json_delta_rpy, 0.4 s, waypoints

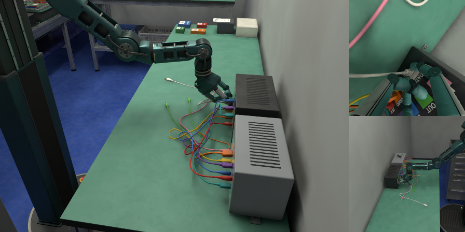R 687 103 893, 69 2 -73, 73 -1 69, 31, tips 0 30 107, 15 9 154, -21 12 151. Base. Camera 660 -893 1488, -15 82 -56, 98 18 -1

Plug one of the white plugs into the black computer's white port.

{"arm": {"position": {"x": -3.7, "y": 1.1, "z": -0.1}, "rotation": {"roll": -0.2, "pitch": -0.2, "yaw": -0.1}, "grip": 0.28, "thumb": {"thumb_x": 0.0, "thumb_y": -0.5, "thumb_z": -0.3}, "index": {"index_x": 9.5, "index_y": 5.2, "index_z": -2.1}, "middle": {"middle_x": -4.4, "middle_y": 2.4, "middle_z": 0.3}}, "base": {"forward": 0.1, "left": 0.0, "turn_left": 0.0}}
